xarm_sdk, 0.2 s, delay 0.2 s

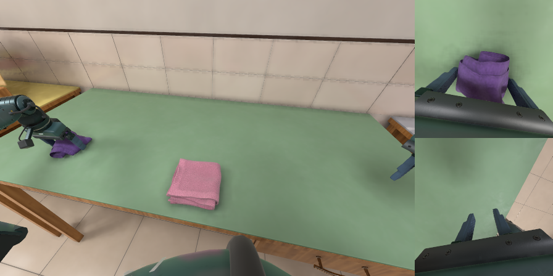R 398 -397 964, 0 -1 -100, -86 -51 1, 41. L 474 647 836, 23 1 -97, -7 100 0, 110. Base. Camera 113 15 1274, 75 14 -65, 18 -98 0
right.set_servo_cartesian([398.0, -396.5, 963.8, 179.6, -0.2, -59.2])
right.set_gripper_position(316)
left.set_servo_cartesian([474.3, 647.3, 836.3, -179.7, 13.6, -175.8])
left.set_gripper_position(850)
base.move(0.0, 0.0, 0.0)

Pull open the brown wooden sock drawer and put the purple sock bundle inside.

right.set_servo_cartesian([398.2, -396.3, 963.8, 179.6, -0.2, -59.2])
left.set_servo_cartesian([474.4, 646.4, 835.1, -179.8, 13.6, -175.8])
left.set_gripper_position(508)
base.move(0.1, -0.1, 0.0)
